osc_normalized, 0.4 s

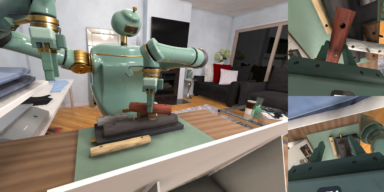R 428 -312 281, 0 0 -100, -100 0 0, 66. L 465 4 150, 0 0 -100, -83 56 0, 37. Base. Camera 905 -223 332, -88 39 -27, 40 91 2

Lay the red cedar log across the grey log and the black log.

[0.000, 0.000, 0.000, 0.000, 0.000, 0.000, -0.21, -0.386, -0.387, 0.094, 0.006, -0.004, -0.292, 0.47, 0.000, 0.000, 0.000]
